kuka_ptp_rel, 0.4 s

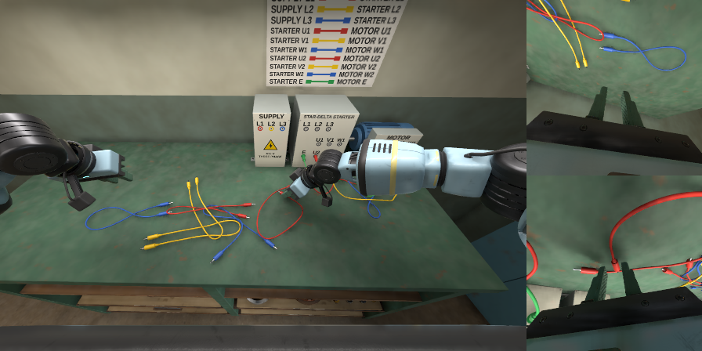R joints 112 32 -113 91 84 -37 11, 578 -90 849, 29 40 -87, -79 61 2, 26. L joints 95 74 -65 123 64 -83 60, 498 378 1008, 49 9 -87, -21 98 -1, 25. Torso joints 435. Base. Head 0 46. Camera 179 0 1347, 70 0 -72, 0 -100 0

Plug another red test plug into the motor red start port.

R: PTP_REL {A1 -1.86, A2 -2.17, A3 0.34, A4 -3.19, A5 0.04, A6 0.66, A7 -0.82}
L: PTP_REL {A1 -0.01, A2 -0.05, A3 -0.02, A4 -0.08, A5 -0.01, A6 0.02, A7 -0.04}
